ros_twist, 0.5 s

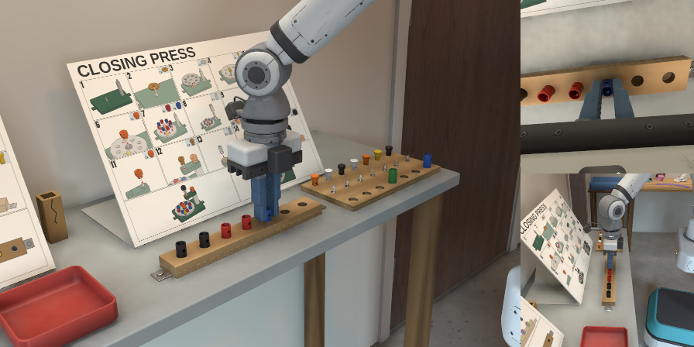R 444 405 30, 1 1 -100, 19 -98 -1, 14. Camera -276 777 424, 83 -42 -38, -46 -89 -3

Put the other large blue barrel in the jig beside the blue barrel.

twist: {linear: {x: 0.000, y: 0.000, z: 0.011}, angular: {x: 0.00, y: 0.00, z: 0.00}}
gripper: {position: 0.029}
